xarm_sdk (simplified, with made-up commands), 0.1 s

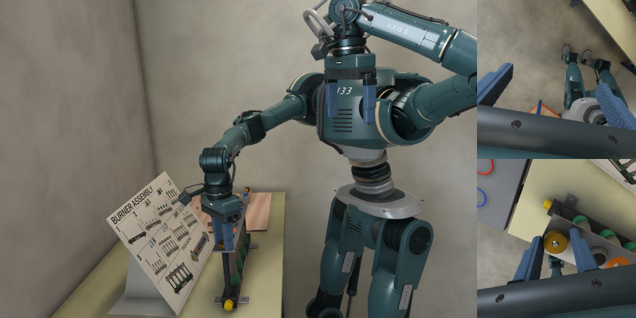R 528 115 170, 0 0 -100, 19 -98 0, 36. L 290 308 475, 1 0 -100, 0 -100 0, 110. Base. Camera 842 1045 615, -36 -90 -24, -92 39 -8
right.set_servo_cartesian([527.6, 114.6, 169.5, 180.0, 0.2, 10.7])
right.set_gripper_position(276)
left.set_servo_cartesian([289.5, 308.1, 474.8, -179.8, -0.3, 0.1])
left.set_gripper_position(850)
base.move(0.0, 0.0, 0.0)

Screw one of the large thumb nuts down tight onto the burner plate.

right.set_servo_cartesian([527.8, 114.7, 169.6, 180.0, 0.2, 38.5])
left.set_servo_cartesian([289.7, 307.9, 474.9, -179.8, -0.3, 0.1])
